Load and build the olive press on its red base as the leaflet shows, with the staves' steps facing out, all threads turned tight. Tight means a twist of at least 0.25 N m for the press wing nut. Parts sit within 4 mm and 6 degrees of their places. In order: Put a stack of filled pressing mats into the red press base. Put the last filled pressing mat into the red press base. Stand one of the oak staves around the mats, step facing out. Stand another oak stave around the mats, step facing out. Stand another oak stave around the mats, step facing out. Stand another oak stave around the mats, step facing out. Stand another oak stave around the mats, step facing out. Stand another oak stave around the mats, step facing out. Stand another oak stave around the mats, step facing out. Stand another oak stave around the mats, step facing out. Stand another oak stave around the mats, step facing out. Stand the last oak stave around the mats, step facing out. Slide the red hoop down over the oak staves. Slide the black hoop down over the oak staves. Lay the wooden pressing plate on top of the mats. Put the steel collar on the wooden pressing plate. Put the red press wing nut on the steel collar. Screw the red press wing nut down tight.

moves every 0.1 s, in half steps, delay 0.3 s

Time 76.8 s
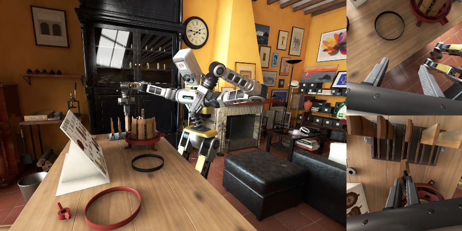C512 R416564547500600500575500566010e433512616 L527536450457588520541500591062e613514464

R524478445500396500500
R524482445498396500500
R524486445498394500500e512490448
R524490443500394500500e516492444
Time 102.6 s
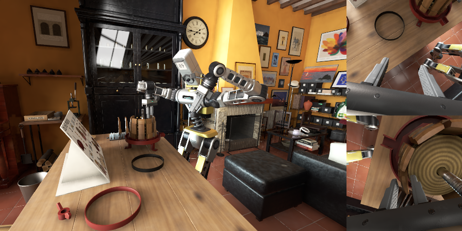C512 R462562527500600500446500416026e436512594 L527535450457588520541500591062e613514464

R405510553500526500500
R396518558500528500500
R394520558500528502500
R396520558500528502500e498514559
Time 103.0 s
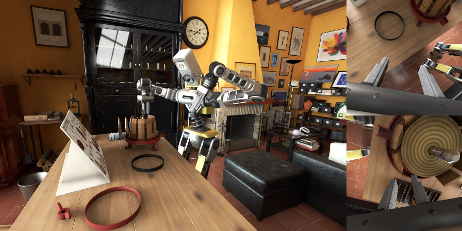C512 R452557532500600500439500421029e434511602 L527535450457588520541500591062e613514464

R396518558500528500500e502510550
R396516558500528500500
R396518558500528502500
R399518555500528502500
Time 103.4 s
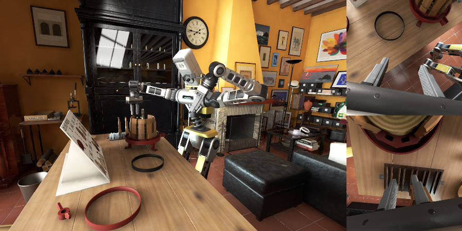C512 R429562545500600500423500436029e433515616 L527535450457588520541500591062e613514464

R407518551500526500500
R430514538500518500500
R454508525500512502500
R479502512
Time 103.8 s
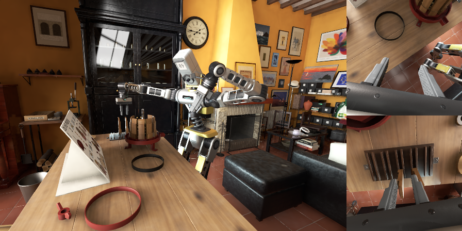C512 R406565557500600500411500454029e433519624 L527535450457588520541500591062e613514464

R494500503
hold
R500500498
R500502500
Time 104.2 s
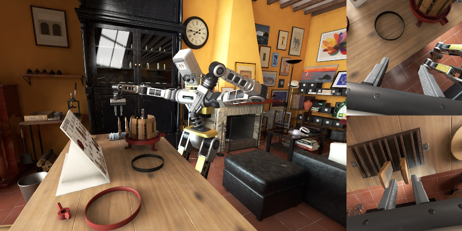C512 R395568563500600500407500463029e433520624 L527535450457588520541500591062e613514464

R500512500
R500524500
R500536498
R500542498
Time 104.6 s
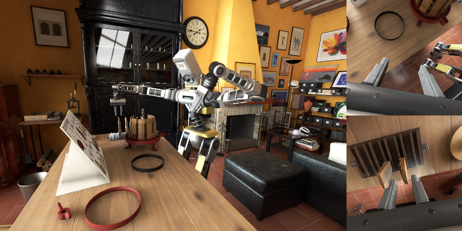C512 R395568563500600500407500463029e433520624 L527535450457588520541500591062e613514464

R500534500
R500518500500500500471
hold
hold
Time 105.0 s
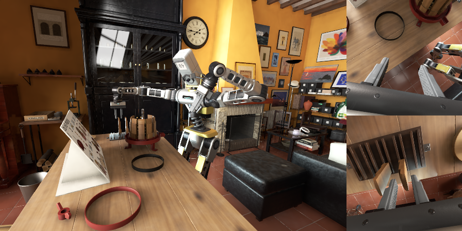C512 R395575563500600500407500463029e432523625 L527535450457588520541500591062e613514464

hold
R500498500
R500482500
R504464498500496500500
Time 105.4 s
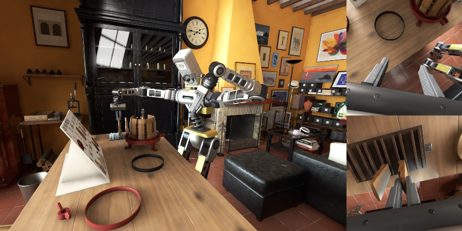C512 R395577563500600500407500463010e432524625 L527535450457588520541500591062e613514464

R516450484500480500500e501474490
R535444470500460500500
R555452454502434500500
R572468440500414500500
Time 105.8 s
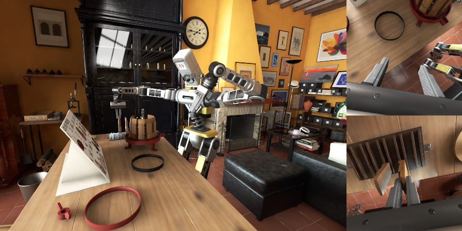C512 R395572563500600500408500460010e432522625 L527535450457588520541500591062e613514464

R577476433500408500500
R579476433500406500500
R581476433500404498500
R581476433500406498500e502484447
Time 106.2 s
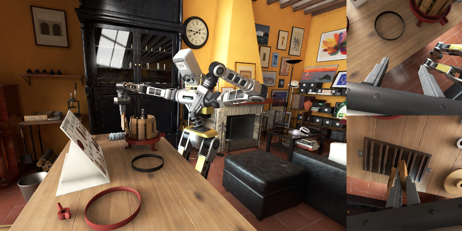C512 R408563552500600500442500419010e432518620 L527536450457588520541500591062e613514464

R579476435500406500500e506480443
R575476435500408500500
R566480444500420500500
R551488456500436500500
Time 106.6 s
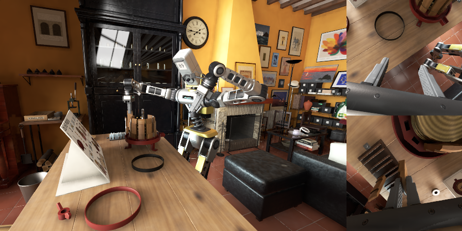C512 R426558537500600500509500400010e433515609 L527535450457588520541500591062e613514464

R531506472500460500500
R515518486500482498500
R504516498
R500506500
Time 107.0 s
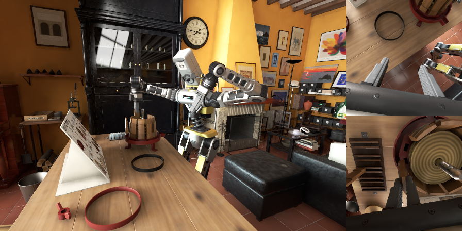C512 R439554526499600500560501420010e435512598 L527536450457588520541500591062e613514464

hold
hold
R500502500
R498504500
R498508500
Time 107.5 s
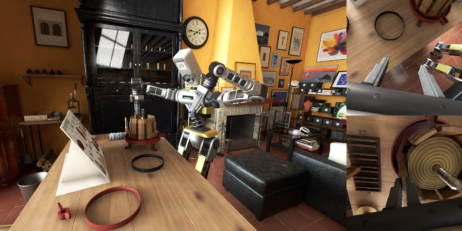C512 R440557525500600500564500423010e435514596 L527535450457588520541500591062e613514464

R498510500
R500510500
R500510500
R500512500
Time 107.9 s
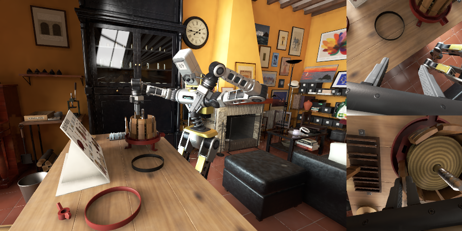C512 R440558525500600500564500423010e434514596 L527535450457588520541500591062e613514464

R500512500
R500510500
R500510500
R500512500
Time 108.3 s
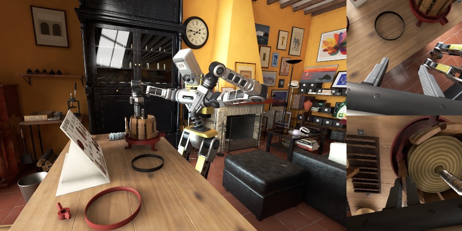C512 R440561525500600500564500423010e434515596 L527535450457588520541500591062e613514464

R500512500
hold
R500502500
hold
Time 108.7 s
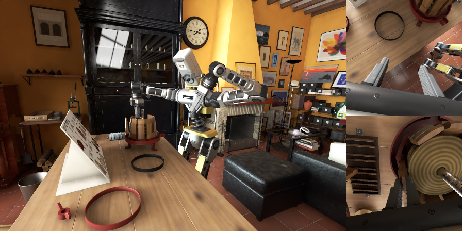C512 R440563525500600500564500423010e434517596 L527535450457588520541500591062e613514464

hold
R500502500500500500516
hold
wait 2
R500492500
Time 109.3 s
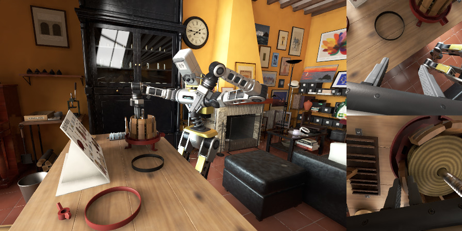C512 R440564525500600500564500423026e434517597 L527535450457588520541500591062e613514464

R498474502500502500500
R493462509500512500500
R479464530500536500503
R462474553500562500500
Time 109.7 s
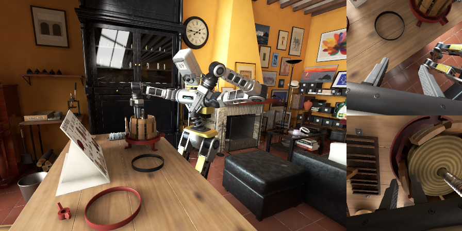C512 R440563525500600500563500423026e434517597 L527535450457588520541500591062e613514464

R447488570500582500500e495488567
R442500577500594500500
R440510579500598500500
R440518579500598500500
